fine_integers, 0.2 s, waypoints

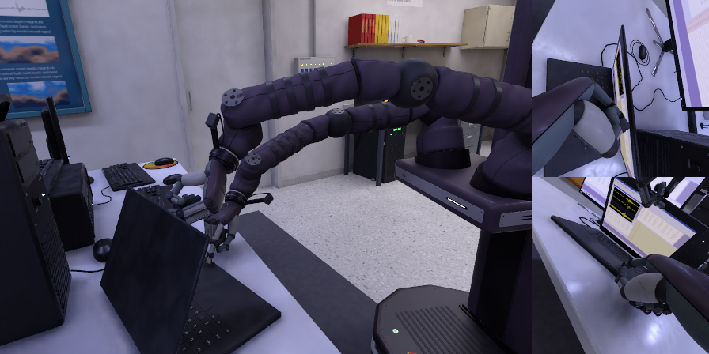R 821 93 -9, 18 36 -91, 54 74 40, 0, tips 35 89 105, 30 120 139, 5 31 67, -9 29 61, -21 30 56. L 917 253 205, 94 13 -32, 31 -73 61, 0, tips 22 -47 89, 16 -38 138, 7 -35 80, -8 -32 70, -22 -31 62. Camera 764 812 435, -9 -95 -30, -99 11 -5
82092,9259,-919,9154,28671,6256,0,3480,8888,10532,2985,11987,13933,517,3128,6691,-869,2920,6097,-2108,3006,5614,91740,25270,20463,21145,9457,15933,0,2172,-4657,8914,1642,-3751,13823,659,-3503,8002,-847,-3193,7020,-2225,-3135,6235

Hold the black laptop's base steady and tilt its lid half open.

81745,8982,-2085,9005,28969,5563,0,3492,8892,10600,2705,8550,14592,512,3130,6691,-865,2923,6153,-2100,2983,5685,91644,25520,20394,21135,9526,15984,34,2172,-4645,8913,956,-4771,14202,642,-3511,8080,-849,-3193,7010,-2223,-3136,6226
